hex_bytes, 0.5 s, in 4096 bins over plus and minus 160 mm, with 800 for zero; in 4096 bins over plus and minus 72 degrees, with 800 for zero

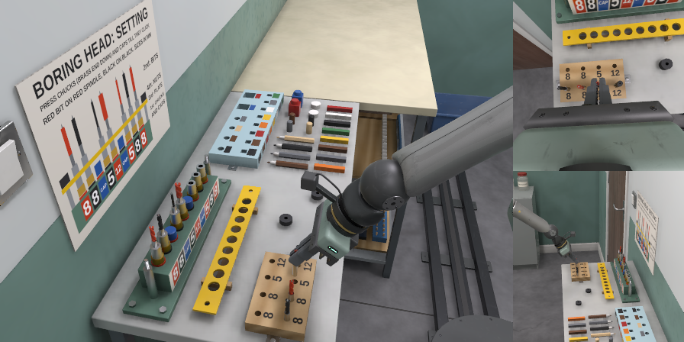R 64 602 565, -56 82 13, 22 0 97, 3. Base. Camera 1515, -1 59 81, 100 2 0

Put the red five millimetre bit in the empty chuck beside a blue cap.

B8CA248FF82B8027BBFF6800800800
